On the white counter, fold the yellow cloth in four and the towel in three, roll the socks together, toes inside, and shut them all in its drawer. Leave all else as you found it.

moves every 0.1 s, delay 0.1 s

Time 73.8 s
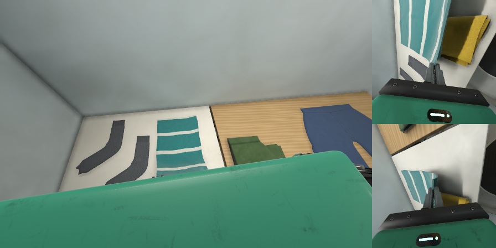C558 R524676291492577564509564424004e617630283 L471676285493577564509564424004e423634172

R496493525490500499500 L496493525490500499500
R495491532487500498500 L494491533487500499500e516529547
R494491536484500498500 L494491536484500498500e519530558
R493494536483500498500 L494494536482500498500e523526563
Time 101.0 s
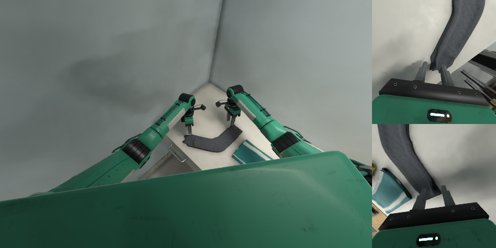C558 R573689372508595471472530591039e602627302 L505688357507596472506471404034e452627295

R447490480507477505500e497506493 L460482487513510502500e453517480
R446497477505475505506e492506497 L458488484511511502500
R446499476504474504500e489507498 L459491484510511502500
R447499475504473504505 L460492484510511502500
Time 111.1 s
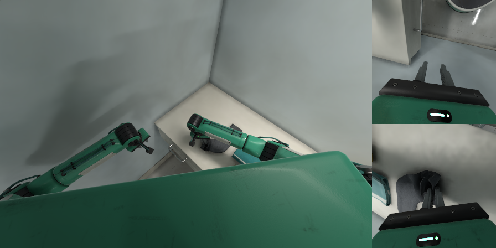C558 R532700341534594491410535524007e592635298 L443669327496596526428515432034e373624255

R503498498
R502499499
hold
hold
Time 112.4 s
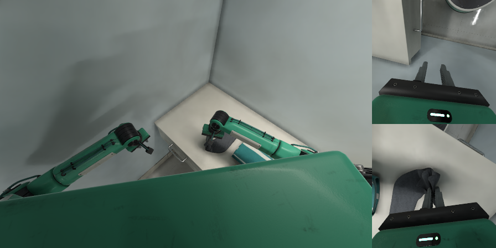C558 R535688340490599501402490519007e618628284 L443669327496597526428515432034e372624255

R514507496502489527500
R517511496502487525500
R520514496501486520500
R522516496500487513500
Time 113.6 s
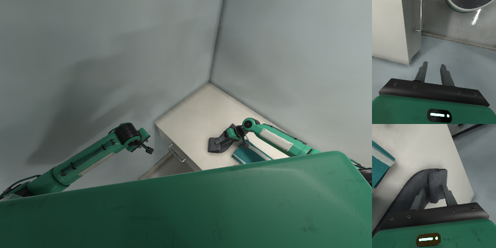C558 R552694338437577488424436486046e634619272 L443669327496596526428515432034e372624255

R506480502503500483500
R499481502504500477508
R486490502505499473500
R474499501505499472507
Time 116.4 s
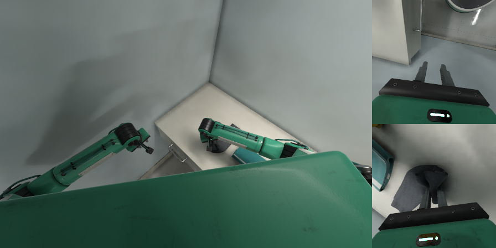C558 R545700341533594503406533490016e606631294 L443669327496597526428515432034e372624255

R503501499501500495495
R503500499500500498495
R503499499500500500495
R503499500500500500495
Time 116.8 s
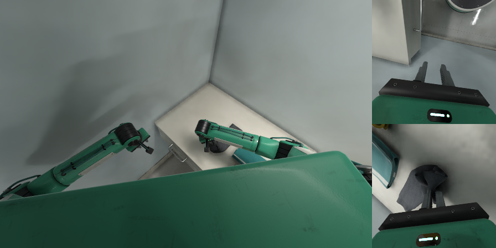C558 R546700341542591504410542491009e604631296 L443669327496597526428515432034e373624255

R503499500
hold
hold
R501499499
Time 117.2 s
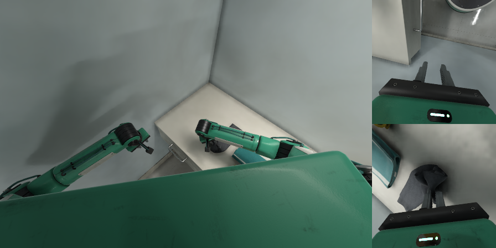C558 R547699341542591504410542490009e604630296 L443669327496597526428515432034e372624255

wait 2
R502494498499499507500
R503487497498498514500
R503481495497497521500
R504476493496496526500
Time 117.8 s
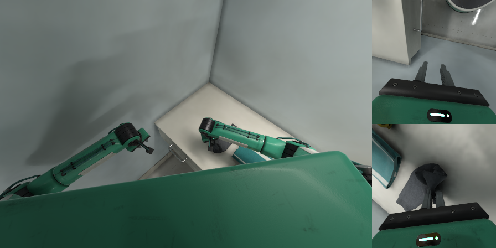C558 R547697340532595504406533488009e610628294 L443669327496597526428515432034e373624255

R504474493496496528500
R504476495495495528500
R505484497493493527500
R506493500493490527500
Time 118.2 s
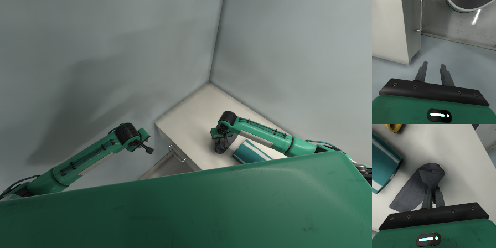C558 R549687338493600498402493481008e627619286 L443669327496596526428515432034e372624255

R508502503493488525500
R510508505492486523500
R512512507492483521500
R513514510493481518500
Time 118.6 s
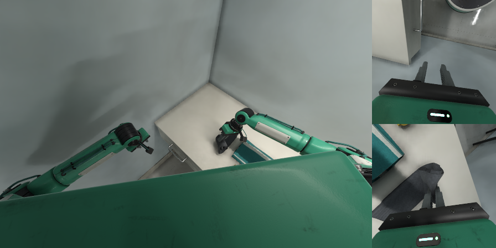C558 R552687339459590482416456468008e634614282 L443669327496597526428515432034e372624255

R514515512495481512500
R513514513497482507510
R510509510498487504503
R507503506499493502520
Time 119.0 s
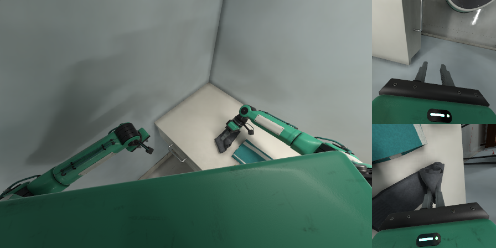C558 R559694345450578462439437452011e627618288 L443669327496597526428515432034e372624255

R506499504
R504497503500499499524
R504497503
R505495504501500498500
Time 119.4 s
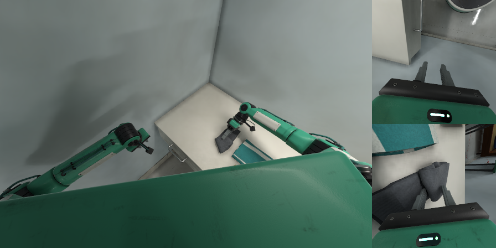C558 R561694347451576457443435449046e624619291 L443669327496596526428515432034e372624255

R508487506505500495500
R510480508509500491505
R505480503513500486500
R496485495516500481508
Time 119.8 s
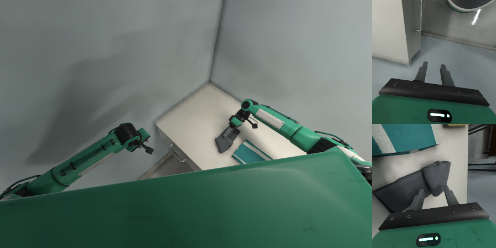C558 R565689350458583463438444445051e628615291 L443669327496597526428515432034e372624255

R486493486518500479500
R479499481519500479507
R477502479519500479500
R478502480518500480503
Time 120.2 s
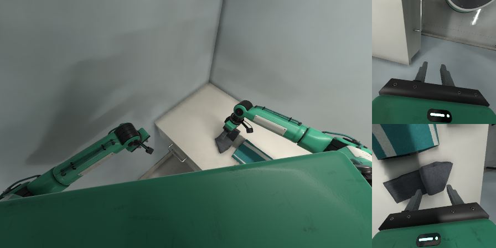C558 R560686346485598487427481435066e633611289 L443669327496597526428515432034e372624255

R482501485514500484500
R488500490510500489500
R494499494505500494500
hold
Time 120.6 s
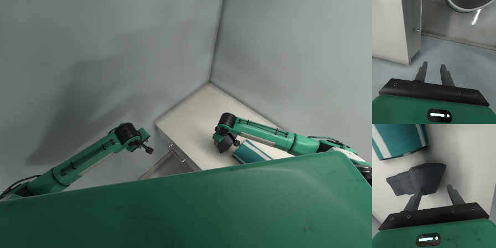C558 R552687339510599509426513434069e627617290 L443669327496597526428515432034e372624255

hold
hold
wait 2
R499499499
hold
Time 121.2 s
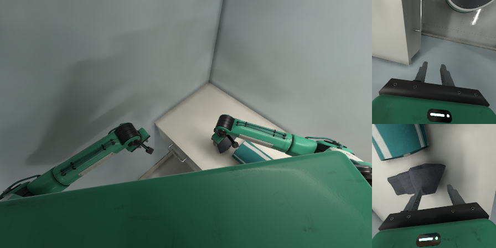C558 R552687339511599510426515435069e626618290 L443669327496597526428515432034e372624255

hold
hold
R500506500501503500495
R501514500501506499488
R502521500501508498500
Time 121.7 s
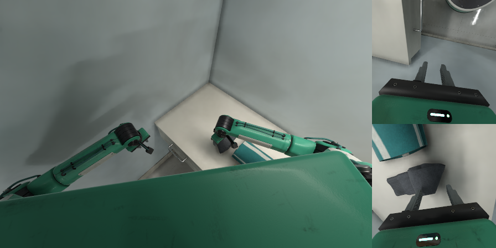C558 R551689339512599510424516437057e626618290 L443669327496597526428515432034e372624255

R502525501502508498500
R500523500501505499500
R501517500501501499489
R502509501502500498500
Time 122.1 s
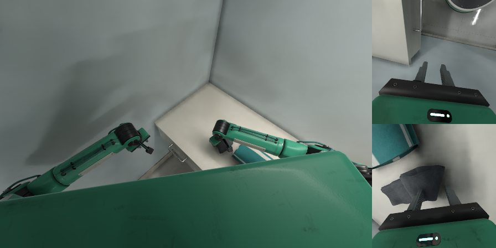C558 R552699340515598510419518444048e622623288 L443669327496597526428515432034e372624255

R504503502502500497489
R506501502503500496500
R506501502504500495490
R506501503505500493500e495501505
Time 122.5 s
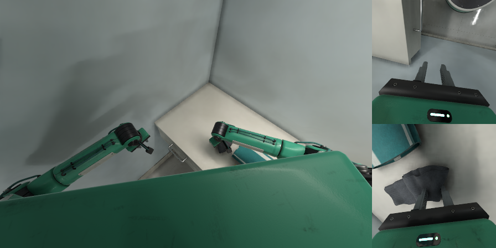C558 R554700341520597515420525445027e621624288 L443669327496596526428515432034e372624255

R505501503505500491490
R505500502505500492490
R504501501505500493491
R504501501504500495500
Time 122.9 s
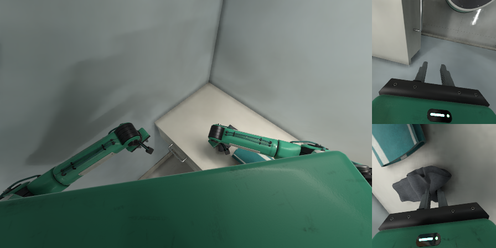C558 R556700342531592522424538448011e619625290 L443669327496597526428515432034e372624255

R503500501502500497495
R503500501500500499495
R503500500500500500495
R502499500500500500495
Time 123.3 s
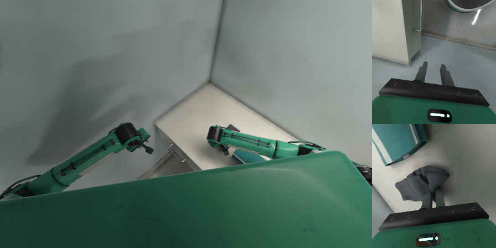C558 R556700343535591524425543449009e618625290 L443669327496597526428515432034e372624255

R502498500
hold
hold
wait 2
R502494499496500505500
